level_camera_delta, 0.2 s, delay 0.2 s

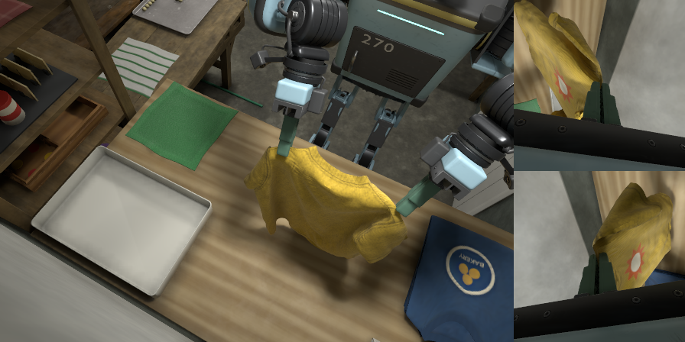R 72 505 311, -15 80 -57, 37 58 72, 2. L 266 503 202, -48 79 -38, -39 -58 -72, 2. Base. Camera 991, 4 89 46, 100 -4 0

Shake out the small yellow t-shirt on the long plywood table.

R460525421477499511501 L459526423477499512498 B500500500
